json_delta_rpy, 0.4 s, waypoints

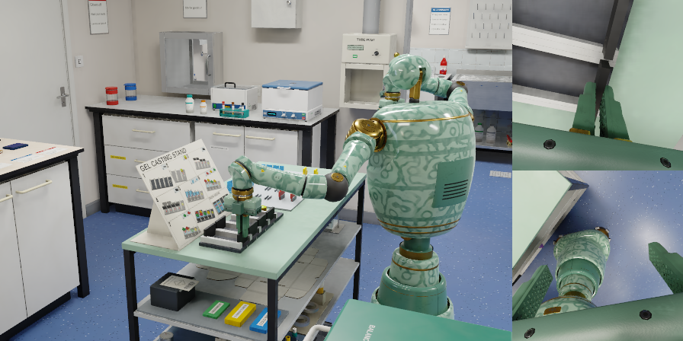R 409 -216 237, 0 0 -100, 0 -100 0, 110. L 46 737 52, 1 0 -100, -81 -58 0, 7. Base. Camera -1421 1541 741, 83 -48 -28, -50 -86 0

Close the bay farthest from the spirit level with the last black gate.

{"right": {"position": {"x": 0.6, "y": -0.4, "z": -0.1}}, "left": {"position": {"x": 0.0, "y": -0.2, "z": 0.3}, "rotation": {"roll": 0.1, "pitch": 0.2, "yaw": -0.3}, "grip": 0.21}, "base": {"forward": 0.2, "left": 0.5, "turn_left": 0.0}}
